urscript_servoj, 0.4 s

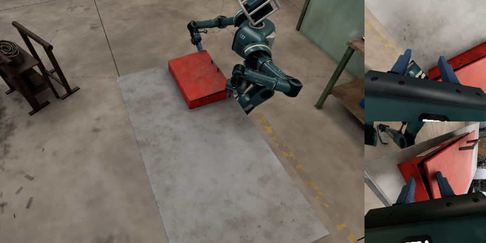R joints 36 50 -35 104 112 -91 24, 371 -156 90, -32 72 -62, -15 60 78, 46. L joints 83 120 -66 134 106 -101 -99, 201 439 187, 0 0 -100, 90 -43 0, 60. Torso joints 334. Base. Camera 471 1518 1319, 3 -62 -78, -100 -1 -3
servoj([0.6332, 0.8693, -0.6109, 1.8229, 1.9471, -1.5836, 0.4224]) # right
rq_move(148) # right
servoj([1.4562, 2.0883, -1.1445, 2.3464, 1.8468, -1.7592, -1.7217]) # left
rq_move(117) # left
set_torso([0.334])
set_base([0.000, 0.000, 0.0000])

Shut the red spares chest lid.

servoj([0.5903, 0.8758, -0.6046, 1.8293, 1.9160, -1.5480, 0.3500]) # right
rq_move(149) # right
servoj([1.4560, 2.0874, -1.1442, 2.3460, 1.8468, -1.7595, -1.7212]) # left
